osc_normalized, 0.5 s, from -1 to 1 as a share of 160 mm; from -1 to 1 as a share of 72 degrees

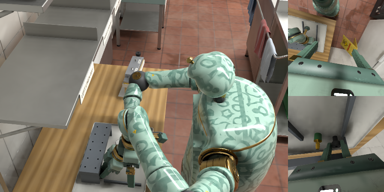R 482 38 42, 55 12 -82, -21 98 0, 29. L 323 231 352, 0 0 -100, 0 100 0, 110. Base. Camera 233 870 1221, 7 -75 -66, -99 -11 2

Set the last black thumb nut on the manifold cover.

[-0.160, -0.058, 0.195, 0.000, 0.000, 0.000, 0.71, 0.000, 0.000, 0.000, 0.000, 0.000, 0.000, -1.00, 0.000, 0.000, 0.000]
